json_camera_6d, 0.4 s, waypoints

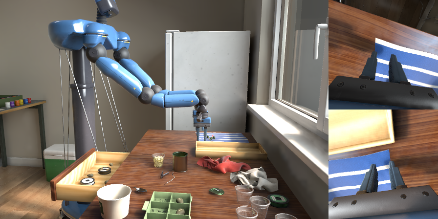R 214 166 1557, -1 98 17, -99 -3 13, 28. L 235 126 1788, 0 98 17, 100 0 -2, 29. Base. Camera 1215, 0 -99 -17
{"right": {"position": [0.214, 0.166, 1.557], "rotation": [-0.129, 0.173, -0.977, -0.992, -0.028, 0.126], "gripper": 0.028}, "left": {"position": [0.235, 0.126, 1.788], "rotation": [0.023, -0.173, 0.985, 1.000, 0.003, -0.023], "gripper": 0.029}, "base": [0.000, 0.000, 0.000]}

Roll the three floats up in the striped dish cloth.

{"right": {"position": [0.218, 0.188, 1.559], "rotation": [-0.129, 0.171, -0.977, -0.992, -0.023, 0.127], "gripper": 0.033}, "left": {"position": [0.235, 0.148, 1.792], "rotation": [0.023, -0.173, 0.985, 1.000, 0.003, -0.023], "gripper": 0.033}, "base": [0.000, 0.000, 0.000]}
